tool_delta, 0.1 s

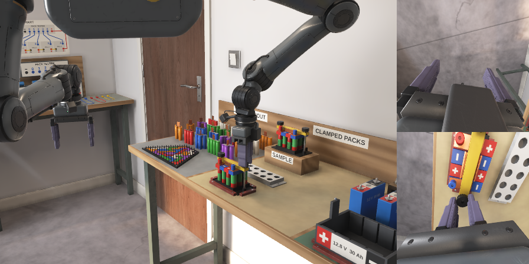R 143 415 1126, 0 100 0, 55 0 84, 23. L -394 339 1114, 0 100 0, 98 0 18, 94. Base. Camera 523, -1 27 96, 100 2 0

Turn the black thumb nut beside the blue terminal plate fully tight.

R501501500500500554492 L500500500 B500500500
